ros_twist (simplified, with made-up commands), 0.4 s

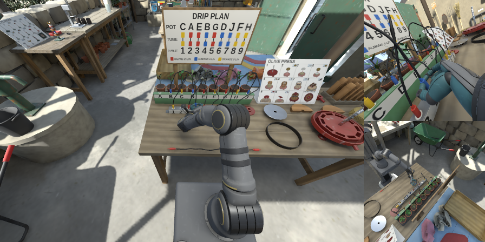R 631 86 931, 94 19 -28, 20 -98 3, 1, tips 14 29 89, 15 47 91, 6 38 52. Base. Head 1 50. Camera 17 161 1491, 64 1 -77, 2 -100 0

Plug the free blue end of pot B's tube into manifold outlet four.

twist: {linear: {x: 0.027, y: -0.010, z: -0.018}, angular: {x: 0.05, y: -0.06, z: -0.07}}
gripper: {position: 0.000}
thumb: {thumb_x: 0.000, thumb_y: 0.000, thumb_z: 0.000}
index: {index_x: 0.000, index_y: 0.000, index_z: 0.000}
middle: {middle_x: 0.000, middle_y: 0.000, middle_z: 0.000}
cmd_vel: {linear: {x: 0.000, y: 0.000}, angular: {z: 0.000}}
head: {pan: 0.00, tilt: 0.00}
